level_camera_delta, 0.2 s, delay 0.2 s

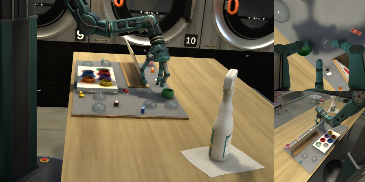R 117 480 1631, -1 100 0, -60 -1 80, 66, tips 0 -41 152, 36 21 153, -36 21 152. Base. Camera 560, 2 31 95, 100 -8 0

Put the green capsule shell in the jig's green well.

R558502501500492499500t500500500i500500500m500500500 B500500500
